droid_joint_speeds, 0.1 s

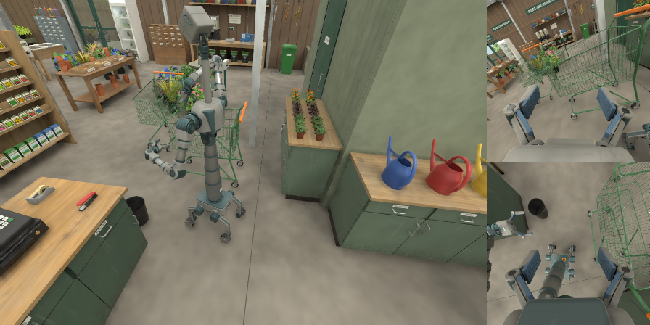R joints -25 143 64 141 -72 65 -92, 321 -112 1280, 46 4 -89, 10 -100 1, 96. L joints 0 24 -8 102 106 -64 78, 419 102 997, 25 -96 -7, -90 -21 -38, 96. Torso joints 486. Base. Camera -819 1196 1985, 31 -72 -62, -91 -41 3

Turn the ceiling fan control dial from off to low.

[0.01, 0.00, 0.01, 0.01, 0.01, 0.00, 0.01, 0.00, -0.01, 0.00, 0.01, 0.02, 0.00, 0.00, 0.00, 0.00, 0.000, 0.079, 0.000, -0.01]
